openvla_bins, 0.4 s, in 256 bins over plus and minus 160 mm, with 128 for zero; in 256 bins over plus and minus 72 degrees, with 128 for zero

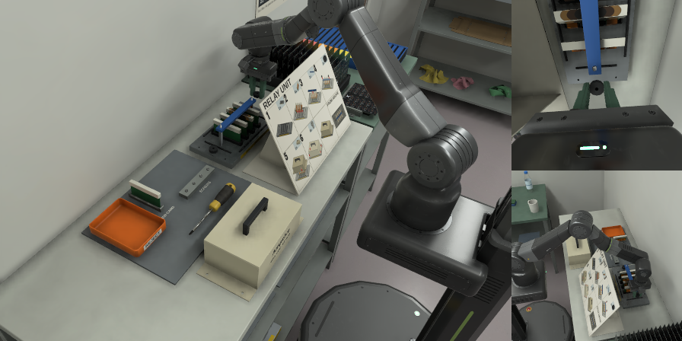R 5 -262 1523, -4 74 67, -87 -36 34, 25. Base. Camera 934, 5 -74 -68

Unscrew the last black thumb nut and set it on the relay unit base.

126 157 155 128 128 129 0 128 128 128
